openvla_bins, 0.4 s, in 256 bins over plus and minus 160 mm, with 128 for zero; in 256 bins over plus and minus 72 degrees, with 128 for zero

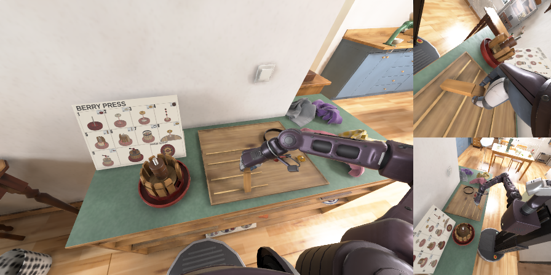R 158 125 544, -2 57 82, -99 11 -10, 13, tips 13 20 104, 12 56 105, 5 36 59, -8 34 53, -18 33 48. Base. Camera 1382, 0 -68 -74

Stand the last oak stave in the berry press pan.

130 114 89 128 128 128 0 128 128 128 128 128 128 128 128 128 128 128 128 128 128 128 128 128 128
